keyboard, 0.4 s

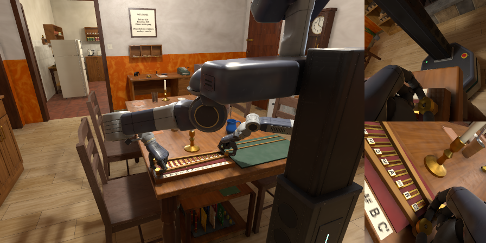R 231 568 964, 0 100 -1, -74 0 67, 11, tips 19 28 107, 19 64 108, 7 45 63, -10 43 56, -22 42 51. L -119 568 818, 1 100 0, -80 0 60, 11, tips 19 -28 107, 18 -63 108, 7 -45 63, -10 -43 56, -22 -42 51. Base. Camera 1375, -1 36 93, 100 1 0

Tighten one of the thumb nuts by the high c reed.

R> z7 thumb -1 -10 2 index 0 10 1 middle 0 -1 3 ring 0 -1 1 little 0 -1 1 L> z8 thumb -1 10 2 index -2 -10 2 middle 0 0 3 ring 0 2 2 little 0 1 2
